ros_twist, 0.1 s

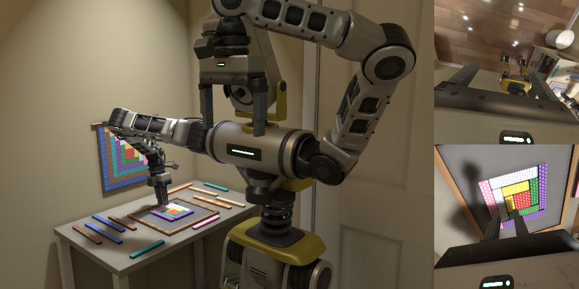R -44 -569 51, 0 20 -98, -1 98 20, 28. L 359 184 510, 0 0 -100, 0 -100 0, 110. Base. Camera 851 624 628, -70 -68 -22, -69 72 -3

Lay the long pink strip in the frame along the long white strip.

right_twist: {linear: {x: -0.054, y: 0.264, z: -0.002}, angular: {x: -0.28, y: 0.04, z: 0.00}}
right_gripper: {position: 0.028}
left_twist: {linear: {x: 0.000, y: 0.000, z: 0.000}, angular: {x: 0.00, y: 0.00, z: 0.00}}
left_gripper: {position: 0.110}
cmd_vel: {linear: {x: 0.000, y: 0.000}, angular: {z: 0.00}}
